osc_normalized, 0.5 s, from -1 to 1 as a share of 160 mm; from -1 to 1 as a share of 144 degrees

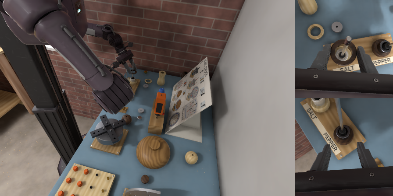R 255 77 94, 47 39 -79, 64 -77 0, 50. L 334 229 117, 50 -36 -79, -58 -82 1, 50. Base. Camera 294 -651 680, 13 73 -67, 99 -11 8

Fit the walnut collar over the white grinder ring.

[0.000, 0.000, 0.000, 0.000, 0.000, 0.000, 0.08, -0.002, -0.003, -0.302, 0.000, 0.000, 0.000, 0.18, 0.000, 0.000, 0.000]
